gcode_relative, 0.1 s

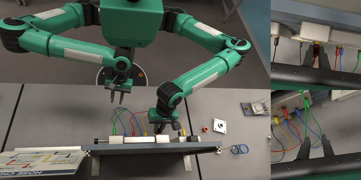R 562 -66 279, 43 -8 -90, -17 -98 0, 28. L 700 117 280, 43 0 -90, 1 -100 0, 13. Base. Camera 827 -71 939, -44 13 -89, 3 99 13

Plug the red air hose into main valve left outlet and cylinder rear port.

T1 G91 G1 X-3.3 Y-1.9 Z1.7 A0.0 B0.0 C0.0 S39.6
T2 G91 G1 X0.8 Y0.7 Z0.3 A0.0 B0.0 C0.0 S39.6
M100 (base) -0.3 0.0 0.0
